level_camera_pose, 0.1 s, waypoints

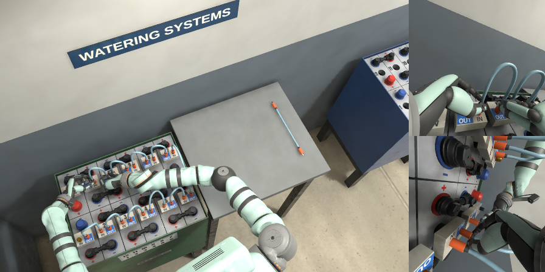R -351 1469 550, -49 53 70, -82 0 -57, 3, tips 13 29 104, 14 53 105, 5 37 59. L -411 1466 525, 77 47 43, 48 -1 -87, 2, tips 12 -29 104, 13 -51 105, 5 -36 60. Base. Camera 2394, 2 90 44, 100 -2 0
R412867387451553570418500443003t500500500i500500500m500500500 L397866381577547543548499413002t500500500i500500500m500500500 B500500500

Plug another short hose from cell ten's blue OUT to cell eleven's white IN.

R413867387452552570418500443008t500495501i499498499m500500502 L397866381577547542548499413006t501504500i500499500m500500502
